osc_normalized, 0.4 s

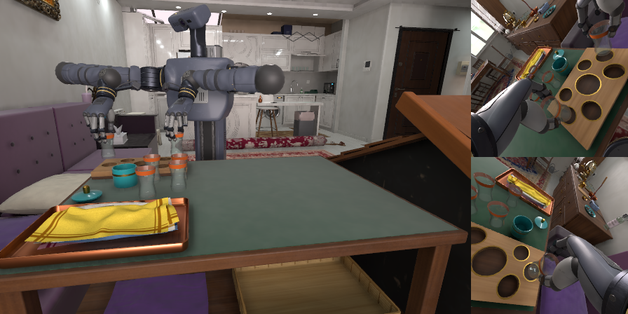R 462 -201 122, 0 0 -100, 99 13 0, 37, tips 16 18 125, 24 71 126, 7 70 125, -10 43 56, -22 42 51. L 383 17 121, 3 0 -100, -99 13 -3, 37, tips 16 -18 125, 24 -71 126, 6 -70 125, -10 -43 56, -22 -42 51. Base. Camera 1235 387 286, -95 -17 -26, -18 98 0

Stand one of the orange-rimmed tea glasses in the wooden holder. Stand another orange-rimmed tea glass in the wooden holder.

[0.001, -0.005, -0.085, 0.000, 0.000, 0.000, 0.54, 0.000, 0.000, 0.000, 0.000, 0.000, 0.000, 0.000, 0.000, 0.000, 0.000, 0.000, 0.000, 0.000, 0.000, 0.000, -0.001, -0.006, -0.076, 0.000, 0.000, 0.000, 0.53, -0.007, -0.003, -0.004, 0.000, 0.000, 0.000, 0.000, 0.000, 0.000, 0.000, 0.000, 0.000, 0.000, 0.000, 0.000, 0.000, 0.000, 0.000]
